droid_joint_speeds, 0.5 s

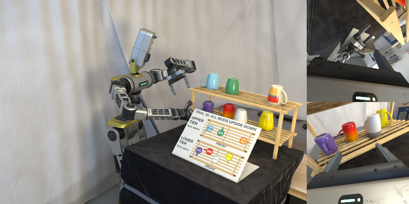R joints 73 41 -86 93 -62 3 -42, 587 -19 160, 57 81 -14, 81 -58 0, 97. L joints 110 28 -75 121 80 -88 12, 403 8 294, 59 -27 -76, 81 20 55, 98. Torso joints 457. Base. Camera 1241 -1745 784, -49 82 -29, 85 52 3

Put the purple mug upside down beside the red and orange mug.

[0.15, 0.09, -0.20, 0.14, 0.03, -0.13, 0.07, 0.12, 0.00, 0.00, 0.00, 0.00, 0.00, 0.00, 0.00, 0.11, 0.000, 0.000, 0.000, 0.000]
